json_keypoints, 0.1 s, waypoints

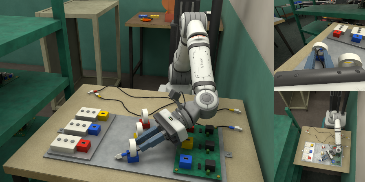R 763 -53 54, 55 -75 -36, -81 -59 0, 22. Base. Camera 1337 72 519, -87 -21 -45, -23 97 0
{"arm": {"points": [696.6, 37.3, 97.0, 779.4, -40.7, 53.6, 745.8, -65.2, 53.6]}, "base": [0.0, 0.0, 0.000]}

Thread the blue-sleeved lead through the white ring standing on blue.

{"arm": {"points": [697.4, 36.0, 110.7, 779.6, -40.9, 64.2, 745.7, -65.2, 63.1]}, "base": [-0.1, 0.0, 0.000]}
